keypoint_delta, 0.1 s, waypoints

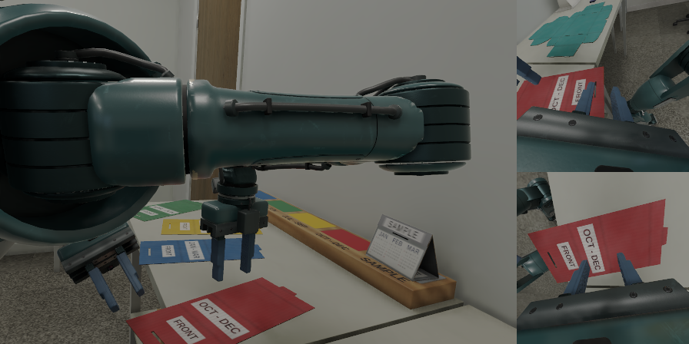R -27 259 580, 0 100 0, 75 0 66, 50. L -184 278 501, 65 49 -58, -76 42 -50, 30. Base. Camera 340, 1 15 99, 100 -7 0

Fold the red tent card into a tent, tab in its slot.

R510530500500500500500500500 L511529500498502500498502500 B500500500
